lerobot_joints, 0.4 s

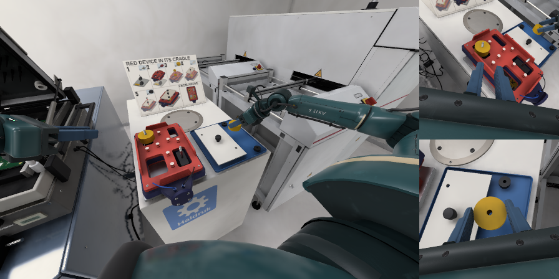R joints 66 83 -70 106 -94 42 -1, 521 -377 83, 64 28 -71, 40 -92 0, 53. L joints 97 62 -82 125 -95 45 20, 468 101 228, 53 -65 -55, -77 -64 1, 20. Torso joints 381. Base. Head -27 40. Camera 105 -38 428, 68 -34 -65, -45 -89 0
{"right_j1.pos": 65.8, "right_j2.pos": 83.0, "right_j3.pos": -70.1, "right_j4.pos": 106.5, "right_j5.pos": -93.5, "right_j6.pos": 42.3, "right_j7.pos": -0.7, "right_grip.pos": 48, "left_j1.pos": 97.0, "left_j2.pos": 61.9, "left_j3.pos": -82.1, "left_j4.pos": 125.0, "left_j5.pos": -95.3, "left_j6.pos": 44.8, "left_j7.pos": 19.9, "left_grip.pos": 18, "t1.pos": 381.0, "forward.pos": 0.0, "left.pos": 0.0, "turn_left.pos": 0.0, "pan.pos": -26.8, "tilt.pos": 40.4}

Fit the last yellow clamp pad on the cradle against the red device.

{"right_j1.pos": 70.0, "right_j2.pos": 80.1, "right_j3.pos": -65.9, "right_j4.pos": 118.2, "right_j5.pos": -99.7, "right_j6.pos": 51.8, "right_j7.pos": 12.4, "right_grip.pos": 40, "left_j1.pos": 97.0, "left_j2.pos": 61.9, "left_j3.pos": -82.1, "left_j4.pos": 125.0, "left_j5.pos": -95.3, "left_j6.pos": 44.8, "left_j7.pos": 19.9, "left_grip.pos": 18, "t1.pos": 381.0, "forward.pos": 0.1, "left.pos": 0.0, "turn_left.pos": 0.0, "pan.pos": -26.7, "tilt.pos": 40.3}
